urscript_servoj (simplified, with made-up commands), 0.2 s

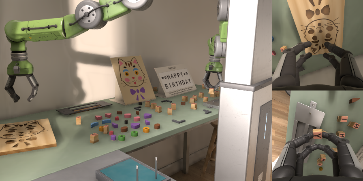R joints 56 -29 42 83 139 123 67, 253 -437 851, 0 4 -100, 97 26 1, 17, tips 18 -16 145, 18 17 145, -18 5 141, -18 -5 141. L joints 31 46 10 29 148 103 -9, 583 499 912, 0 0 -100, 58 82 0, 34, tips 18 25 147, 18 -25 146, -18 -25 146, -18 25 146. Torso joints 816. Base. Camera -451 948 1170, 67 -71 -22, -73 -68 0
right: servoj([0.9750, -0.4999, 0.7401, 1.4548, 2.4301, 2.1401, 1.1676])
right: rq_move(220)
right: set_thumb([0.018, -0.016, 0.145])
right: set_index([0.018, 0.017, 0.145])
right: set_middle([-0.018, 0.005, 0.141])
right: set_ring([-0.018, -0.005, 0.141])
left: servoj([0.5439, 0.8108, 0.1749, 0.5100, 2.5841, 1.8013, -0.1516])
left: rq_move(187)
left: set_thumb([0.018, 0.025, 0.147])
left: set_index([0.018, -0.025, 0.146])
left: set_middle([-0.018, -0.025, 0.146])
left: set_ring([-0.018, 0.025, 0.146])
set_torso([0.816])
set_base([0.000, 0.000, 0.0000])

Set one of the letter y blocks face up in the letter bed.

right: servoj([1.1337, -0.5441, 0.7136, 1.5118, 2.4384, 2.1138, 1.2673])
right: rq_move(250)
right: set_thumb([0.018, 0.008, 0.134])
right: set_index([0.018, -0.017, 0.127])
right: set_middle([-0.018, -0.015, 0.129])
right: set_ring([-0.018, 0.016, 0.129])
left: servoj([0.5432, 0.8133, 0.1726, 0.5083, 2.5841, 1.7993, -0.1499])
left: set_thumb([0.018, 0.026, 0.147])
set_base([0.000, 0.000, 0.0001])
